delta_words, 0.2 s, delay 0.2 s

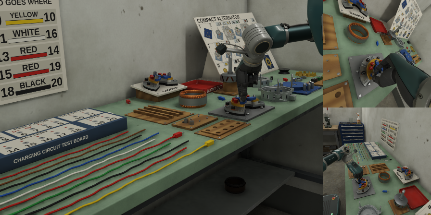R 255 311 1233, 0 100 0, -2 0 100, 2, tips 15 34 124, 16 57 126, 7 45 63, -10 43 56, -22 41 51. Base. Camera 368, -1 27 96, 100 4 0

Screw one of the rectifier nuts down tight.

R right 1 near 1 cw 1 tipright 1 open 1t500499500i500501500m500499501r500500500l500500500 B500500500
